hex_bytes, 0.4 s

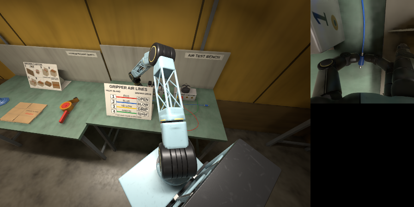R -149 877 846, 12 99 -7, -26 -4 -97, 9, tips 0 -18 157, 30 106 172, 0 14 159, -30 112 167. Base. Camera 1709, 0 75 66, 100 0 0

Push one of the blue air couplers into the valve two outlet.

74787C819800800800FFF8007B182C8007F18018008738668007F1809800800800
